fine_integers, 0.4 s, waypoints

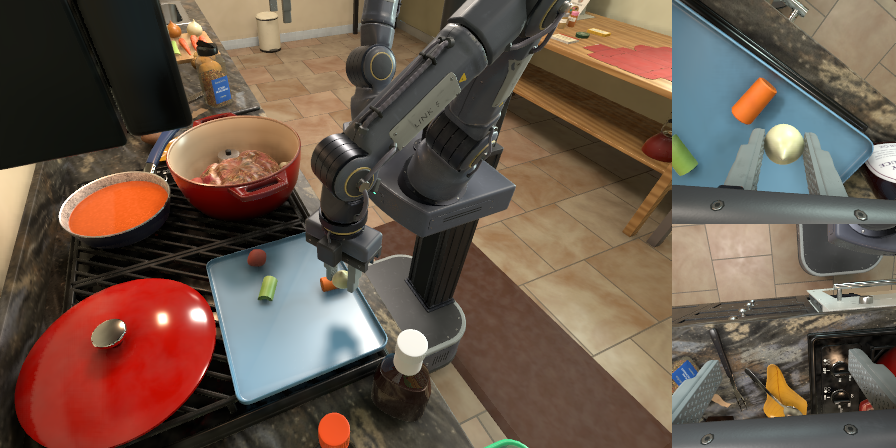R 266 -345 302, 0 0 -100, 0 100 0, 110. L 405 372 73, 0 0 -100, -51 86 0, 32. Base. Camera 575 742 575, -29 -67 -68, -92 40 0
26608,-34523,30179,-12,-31393,32,11000,40467,37192,7269,-8231,30298,6,3246,0,0,0

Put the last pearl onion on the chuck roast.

26626,-34554,30169,-13,-31398,51,11000,40694,30225,13848,-8933,30436,-220,2863,11,11,1
